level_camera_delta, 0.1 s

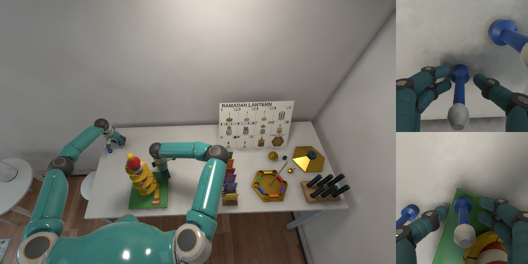R -200 1061 473, 1 100 -1, 40 -2 -92, 41, tips 0 -29 146, 12 30 146, -12 29 146. L -513 1088 688, 2 99 17, -99 0 12, 30, tips 0 24 145, 12 -23 146, -12 -22 146. Base. Camera 1112, -1 82 57, 100 1 0

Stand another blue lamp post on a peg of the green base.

R501463502500500500509t500495500i500503500m500504500 L500504500500500500493t500496500i500504500m500505500 B500500500
